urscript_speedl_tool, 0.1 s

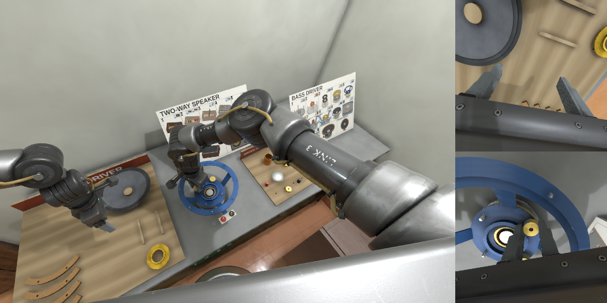R -127 692 354, 1 100 0, -84 1 54, 23. L -402 632 215, 0 100 0, 55 0 -83, 88. Base. Camera 764, 0 79 61, 100 0 0

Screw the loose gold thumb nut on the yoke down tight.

speedl(in_tool([-0.001, -0.001, -0.006, 0.01, 0.01, 1.00]), a=5) # right
rq_move(255) # right
speedl(in_tool([0.000, 0.000, 0.000, 0.00, 0.00, 0.00]), a=5) # left
rq_move(52) # left
set_base([0.000, 0.000, 0.00])
